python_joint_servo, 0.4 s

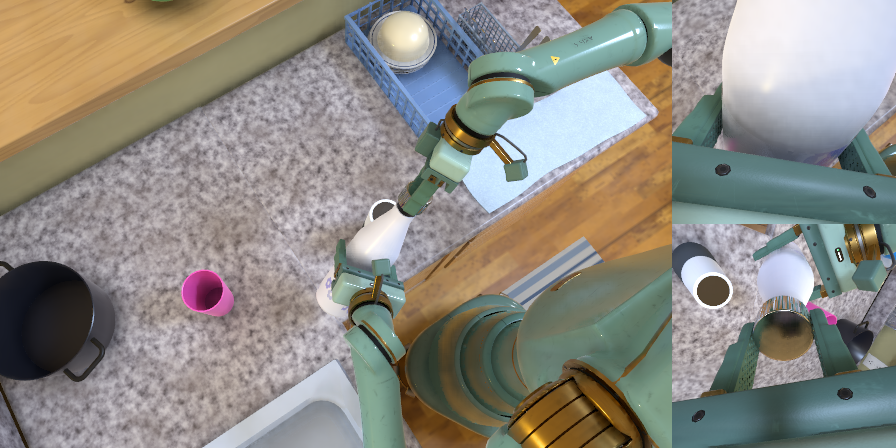R joints 100 -1 -86 81 -94 76 -154, 382 183 370, -10 52 -85, -53 70 49, 44. L joints -19 43 10 138 -147 69 -48, 376 272 206, 67 -41 -62, -69 -65 -32, 79. Torso joints 501. Camera 224 428 1110, 24 -15 -96, -54 -84 0
right.servo_j([1.742, -0.018, -1.503, 1.422, -1.636, 1.326, -2.681])
right.gripper.move(0.044)
left.servo_j([-0.334, 0.754, 0.182, 2.404, -2.566, 1.201, -0.835])
left.gripper.move(0.079)
torso.move(0.501)

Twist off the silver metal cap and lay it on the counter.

right.servo_j([1.812, 0.082, -1.558, 1.451, -1.617, 1.460, -2.628])
right.gripper.move(0.034)
left.servo_j([-0.333, 0.733, 0.257, 2.373, -2.453, 1.186, -0.836])
left.gripper.move(0.069)
